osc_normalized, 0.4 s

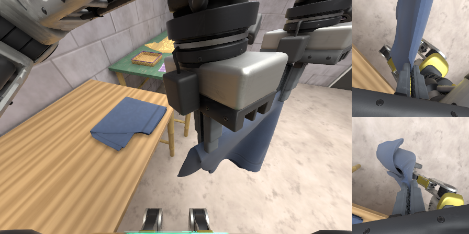R 333 -235 1116, -21 -15 -97, -83 -50 26, 4. L 212 -49 1117, -21 -15 -97, -83 -49 26, 4. Base. Head 0 48. Camera 118 0 1278, 67 0 -74, 0 -100 0

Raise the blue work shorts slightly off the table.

[0.003, 0.001, -0.003, 0.000, 0.000, 0.000, 1.00, 0.000, 0.000, 0.000, 0.000, 0.000, 0.000, 0.90, 0.066, 0.000, -0.002, 0.000, 0.000]
